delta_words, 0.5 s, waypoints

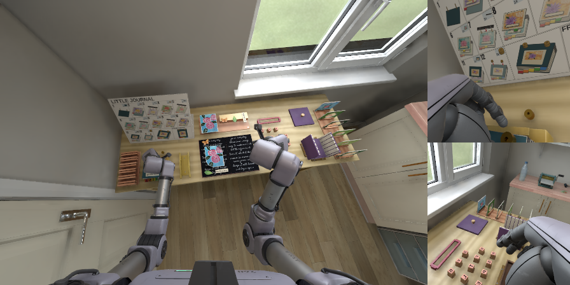R 235 571 237, -7 90 42, 98 0 17, 96, tips 15 -12 123, 26 105 124, 5 106 125, -16 106 122, -40 102 103. L -333 831 228, 1 100 0, 69 -1 -73, 12, tips 15 -27 124, 22 -66 125, 5 -43 74, -11 -40 66, -27 -38 59. Base. Camera 1722, 0 93 37, 100 0 0

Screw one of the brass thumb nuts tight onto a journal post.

R left 1 tipaway 0 L right 2 up 1 ccw 63 tipleft 1 close 1t500500500i500500500m500500500r500500500l500500500 B500500500
